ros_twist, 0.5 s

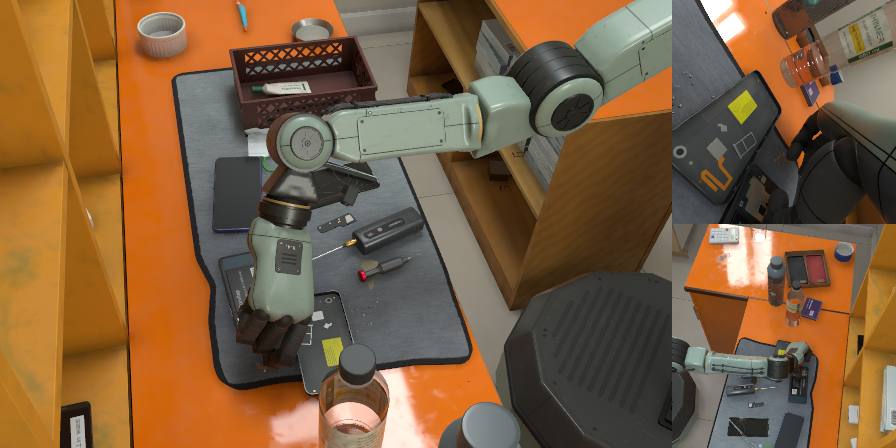R 505 671 19, 30 30 -91, -71 70 0, 24, tips 22 26 129, 22 87 130, 8 52 89, -14 48 80. Camera 158 1075 818, 34 -58 -74, -85 -53 3

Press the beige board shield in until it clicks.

twist: {linear: {x: 0.002, y: 0.000, z: -0.021}, angular: {x: 0.00, y: 0.00, z: 0.00}}
gripper: {position: 0.024}
thumb: {thumb_x: 0.000, thumb_y: 0.000, thumb_z: 0.000}
index: {index_x: 0.000, index_y: 0.000, index_z: 0.000}
middle: {middle_x: 0.000, middle_y: 0.000, middle_z: 0.000}
ring: {ring_x: 0.000, ring_y: 0.000, ring_z: 0.000}
